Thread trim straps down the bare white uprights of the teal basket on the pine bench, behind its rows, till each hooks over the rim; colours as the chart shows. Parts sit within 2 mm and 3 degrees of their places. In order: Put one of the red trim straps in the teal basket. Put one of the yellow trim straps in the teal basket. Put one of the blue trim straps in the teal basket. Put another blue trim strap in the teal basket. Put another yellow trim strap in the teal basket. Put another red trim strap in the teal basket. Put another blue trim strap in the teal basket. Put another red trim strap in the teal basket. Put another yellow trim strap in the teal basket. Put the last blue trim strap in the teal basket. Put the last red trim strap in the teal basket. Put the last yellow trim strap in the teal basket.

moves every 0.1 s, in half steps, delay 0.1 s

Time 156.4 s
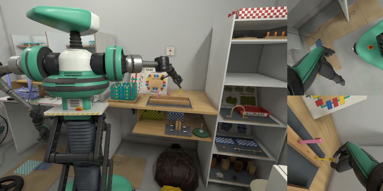C517 R585585593558581489518500598006t515531624i516562626m506543574r490541566l478539560e529524497 L320659484501587450502450413096t515512623i521394624m504394625r487393622l472396602e283532463

R498502499
Rt500502500i500497500
R500500500t500505500i500495500
Ri500495500
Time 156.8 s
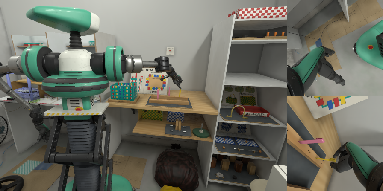C517 R585586593558581489518500598006t515531624i516562626m506543574r490541566l478539560e529524497 L319659484501587450502450413096t515512623i521394624m504394625r487393622l472396602e283532463

Rt500504500i501494500
Rt500504500i501494500
Rt500504500i501494500
Rt500503499i500496498
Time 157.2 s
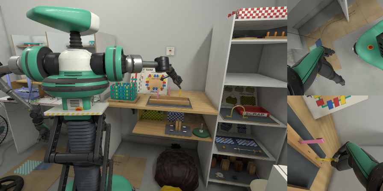C517 R585586593558581489518500598000t515536625i516556626m506543574r490541566l478539560e529524497 L319659484501587450502450413096t515512623i521394624m504394625r487393622l472396602e283532463

Rt501507497i501493496m500500498r500500498l501500498
Rt502512495i502489495m500500497r500500497
Rm500500497l501500497
Rm500500497r500500497
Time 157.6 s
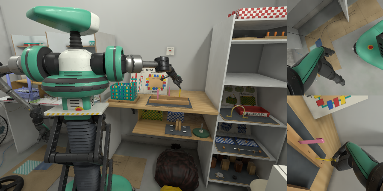C517 R585586594558581489518500598000t515537624i516555625m506543572r490541564l479539558e529524497 L320659484501587450502450413096t515512623i521394624m504394625r487393622l472396602e283532463

Rt501510497m500500497r500500497l501501497
Rm500500497
Rm500500497r500500497l500500498
Rm500500497l500500498
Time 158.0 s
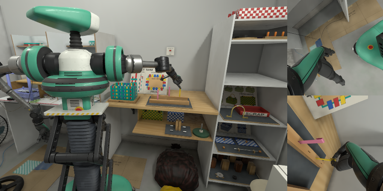C517 R585586594558581489518500598000t515537624i516554625m506544569r490541561l479540555e529524497 L319659484501587450502450413096t515512623i521394624m504394625r487393622l472396602e283532463

R500496500
R500474500m500500497r500501497l500501498
R500446500e506476490
R500420500500496500500
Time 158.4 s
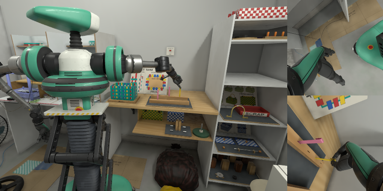C517 R585584594558581489518500598000t515537624i517554625m506544566r490541558l479540553e529524497 L320659484501587450502450413096t515512623i521394624m504394625r487393622l472396602e283532463

R499404497500492500500m500501498r500501499l500501499
R496398495502480501500
R493398496502470501500
R479404497502464501500
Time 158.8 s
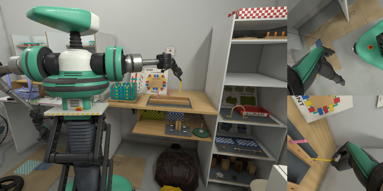C517 R585565593558581495510499599000t515537624i517554625m506545563r490542556l478541551e532518491 L319660484501587450502450413096t515512623i521394624m504394625r487393622l472396602e283532463

R459412499501464503500
R435432503501464503500
R414454507502464501500
R403476507502464501500
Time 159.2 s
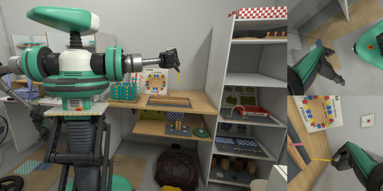C517 R579548594557582509487498599000t515537624i517554625m506545563r490542556l478541551e535516484 L320659484501587450502450413096t515512623i521394624m504394625r487393622l472396602e283532463

R401492506501464503500
R400500507501464503500
R397502508501464503500
R397502508501464503500e502496497
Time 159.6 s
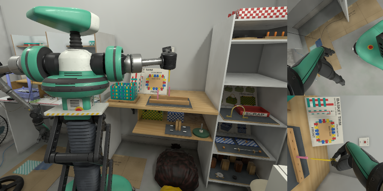C517 R555543596551581527458497591000t515537624i517554625m506545563r490542556l478541551e536516480 L320659484501587450502450413096t515512623i521394624m504394625r487393622l472396602e283532463

R400502507501464503500e502496501
R400502507501462503500e500498504
R400504507501462503500e498500511
R402500508501464503500e496496514
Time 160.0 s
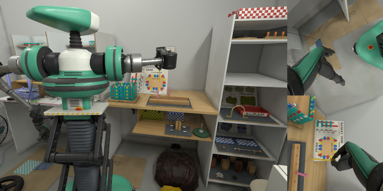C517 R533543598542582540435496576000t515537624i517554625m506545563r490542556l478541551e536516480 L319660484501587450502450413096t515512623i521394624m504394625r487393622l472396602e283532464

R400502507501464503500e496494519
R400502507501464503500
R403500507501464503500
R404500508502462501500
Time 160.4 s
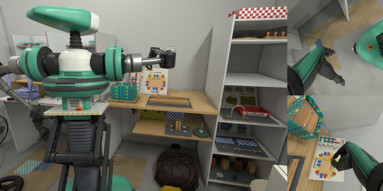C517 R511543600528581551417495555000t515537624i517554625m506545563r490542556l478541551e535515484 L319659484501587450502450413096t515512623i521394624m504394625r487393622l472396602e283532463

R406502509502464501500
R416506508501468503500
R429510506501472503500
R451516503501482503500
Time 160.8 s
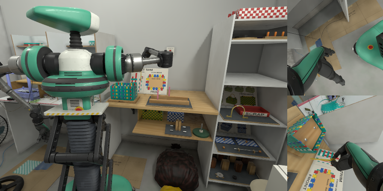C517 R490544602514581557405494532000t515537624i517554625m506545563r490542556l478541551e532515491 L319659484501587450502450413096t515512623i521394624m504394625r487393622l472396602e283532463

R473518502502492501500
R488512500
hold
hold
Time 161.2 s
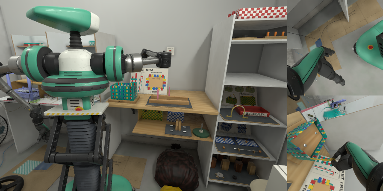C517 R483547603508581558403493524000t515537624i517554625m506545563r490542556l478541551e531516494 L319660484501587450502450413096t515512623i521394624m504394625r487393622l472396602e283532463

hold
hold
R501510498
R501518498503500499500
R499520497504502498500
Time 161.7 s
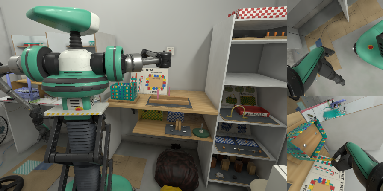C517 R483548603508581558403493524000t515537624i517554625m506545563r490542556l478541551e531516493 L319659484501587450502450413096t515512623i521394624m504394625r487393622l472396602e283532463

R498520499e502498497
R495514501e499496502
R489510503t502511496i501490496r499501499
R487510502
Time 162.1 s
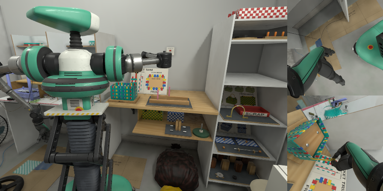C517 R482552603510580560403494524000t515537624i517554625m506545563r490542556l478541551e531516493 L320660484501587450502450413096t515512623i521394624m504394625r487393622l472396602e283532463

R490512501
R496516500
R500526500
R505538499
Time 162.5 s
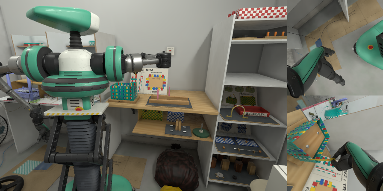C517 R480554603510580560403494524000t515538624i516555625m506545563r489543556l478541551e531517494 L319659484501587450502450413096t515512623i521394624m504394625r487393622l472396602e283532463

R508546498
R505556499
R503564499
R498564499
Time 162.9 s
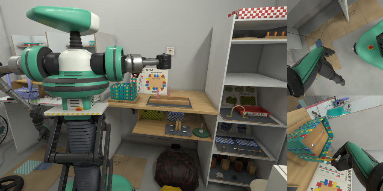C517 R481564603510580560403494524000t515538624i516555625m506545563r489543556l478541551e531520493 L320659484501587450502450413096t515512623i521394624m504394625r487393622l472396602e283532463

R497556501
R497546501e496506507
R500538500
R500528500
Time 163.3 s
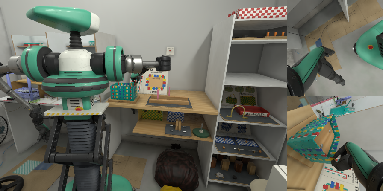C517 R481577603510580559403494524000t515538624i516555625m506545563r489543556l478541551e530523495 L319659484501587450502450413096t515512623i521394624m504394625r487393622l472396602e283532463

R498524499
R496514500
R496508500
hold
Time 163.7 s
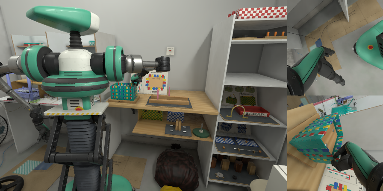C517 R481582603510580560403494524000t515537624i516555625m506545563r489543556l478541551e530524495 L320659484501587450502450413096t515512623i521394624m504394625r487393622l472396602e283532464

hold
R497504501
R497506501
R498506499
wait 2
Rt502506499i501496499
Rt501500500i500500501
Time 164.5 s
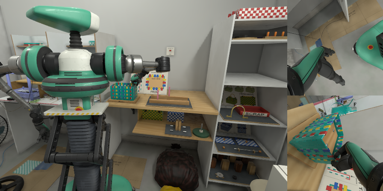C517 R481582603510579560403493524000t514537624i516554625m506545563r489543556l478541551e530524495 L320659484501587450502450413096t515512623i521394624m504394625r487393622l472396602e283532464

Rt500499500i500501500
Rt500499499i500502499
Rt500499499
Rt500498500i499503500
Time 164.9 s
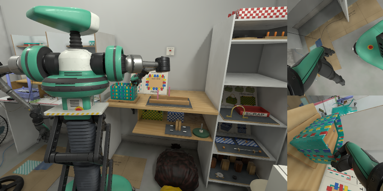C517 R480583603510580560403494524001t514534624i517555625m506545563r489543556l478541551e530524496 L319660484501587450502450413096t515512623i521394624m504394625r487393622l472396602e283532464

Rt501497500i499503500
hold
Rt501499500i500502500m500500501r500500501
Ri499503501m500500502r500499502l501498503
R500498500i499504501m500499507r500498506l501498506
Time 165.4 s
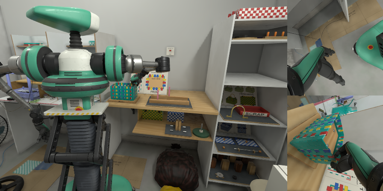C517 R480583603510580560403494524005t515531624i516558625m506545563r489543556l478541551e530524496 L319659484501587450502450413096t515512623i521394624m504394625r487393622l472396602e283532464

Rt500500501m500499505r500499504
R500486500m500498505l500500502
R500464500m500499504r501498503l500500502
R501436494r501498503
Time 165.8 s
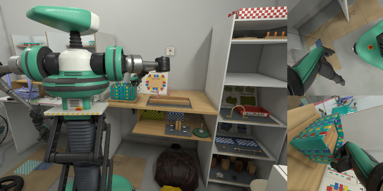C517 R480582603510580560403494524007t515531624i515562626m506543569r490541561l479539556e530524495 L319659484501587450502450413096t515512623i521394624m504394625r487393622l472396602e283532464

R501414482r500499503
R501408463t500495500i500505500m500501502r500500502l500500502
R502414447t500490500i500510500
R502426443t500489500i500511500m500501502r500501501
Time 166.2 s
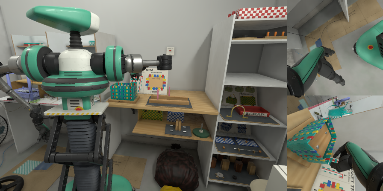C517 R481568600510579560403493524006t515531625i515563626m506542572r490539564l478539558e533520490 L319659484501587450502450413096t515512623i521394624m504394625r487393622l472396602e283532464

R502444447r500501501
R500466465l501500500
R501486487
hold
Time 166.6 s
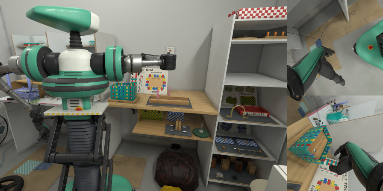C517 R481554588510579560403494524024t515520625i515574626m506544574r490540566l478539559e536518481 L319659484501587450502450413096t515512623i521394624m504394625r487393622l472396602e283532464

hold
hold
hold
hold
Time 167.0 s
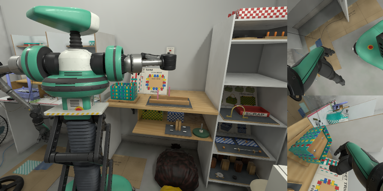C517 R481553588510580560403493524024t515520625i515574626m506544574r490540566l479539559e536518481 L320659484501587450502450413096t515512623i521394624m504394625r487393622l472396602e283532464

hold
hold
hold
hold
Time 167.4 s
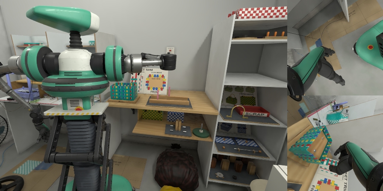C517 R481553588510580560403493524024t515520625i515574626m506544574r490540566l479539559e536518481 L319659484501587450502450413096t515512623i521394624m504394625r487393622l472396602e283532464

hold
hold
hold
hold
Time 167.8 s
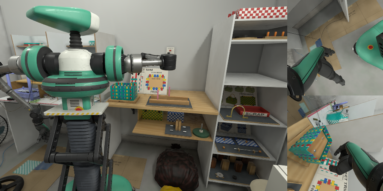C517 R481553588510580560403493524024t515520625i515574626m506544574r490540566l479539559e536518481 L319659484501587450502450413096t515512623i521394624m504394625r487393622l472396602e283532464

done
